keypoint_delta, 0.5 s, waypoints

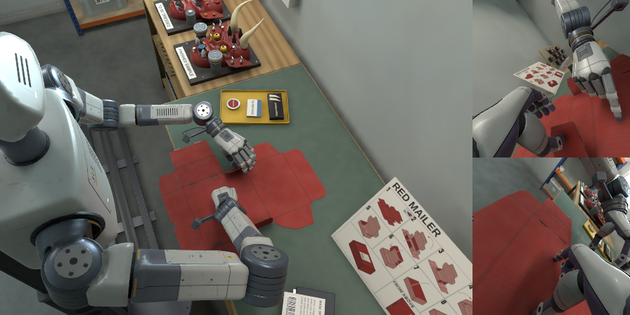R -40 1167 534, 12 99 5, -33 -1 94, 66, tips 14 -9 124, 14 100 125, 6 44 67, -10 41 59, -21 40 54. L 17 1108 662, 39 83 -39, -59 55 59, 45, tips 15 -17 124, 21 -77 126, 4 -77 126, -12 -78 122, -27 -79 109. Camera 1181, 0 84 54, 100 0 0

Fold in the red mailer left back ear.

R501507499498500503502500494t501502501i501500500m500500505r499499504l500499503 L528521458475507525475530522t500499500i500500500m500501499r500500500l500500500
